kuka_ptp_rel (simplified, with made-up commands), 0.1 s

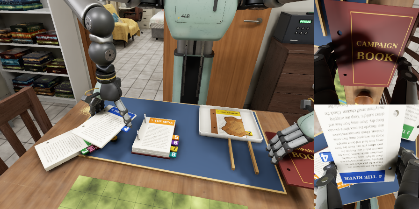R joints 103 45 -118 103 -71 4 -103, 517 -276 113, 0 -2 -100, -35 -94 2, 126, tips 0 -75 145, 23 69 146, 0 69 146, -23 70 146. L joints 103 36 -123 78 -66 17 40, 615 293 120, 0 -4 -100, 4 100 -4, 126, tips 0 79 144, 23 -72 146, 0 -71 146, -23 -72 146. Torso joints 720. Base. Camera 1013 -24 506, -83 -15 -54, -17 99 -1

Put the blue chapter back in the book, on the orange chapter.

R: PTP_REL {A1 -0.05, A2 -2.60, A3 0.64, A4 2.23, A5 -0.07, A6 -0.39, A7 1.80}
R: GRIP(111.8)
L: PTP_REL {A1 0.17, A2 0.02, A3 0.02, A4 0.04, A5 -0.14, A6 0.10, A7 -0.02}
L: GRIP(117.4)
SET_torso({t1 -1.7})
